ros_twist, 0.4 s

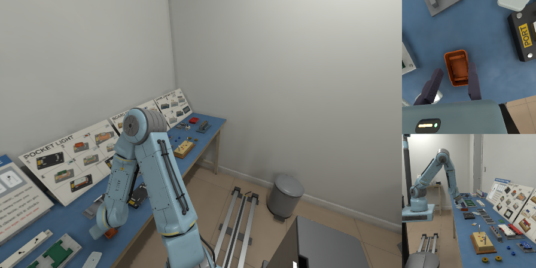R 472 -42 38, 52 -10 -85, -20 -98 -1, 51. Base. Camera -20 104 691, 38 -76 -52, -90 -44 0

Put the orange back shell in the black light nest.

twist: {linear: {x: 0.001, y: 0.000, z: -0.042}, angular: {x: 0.00, y: 0.00, z: 0.01}}
gripper: {position: 0.051}
cmd_vel: {linear: {x: 0.000, y: 0.000}, angular: {z: 0.000}}
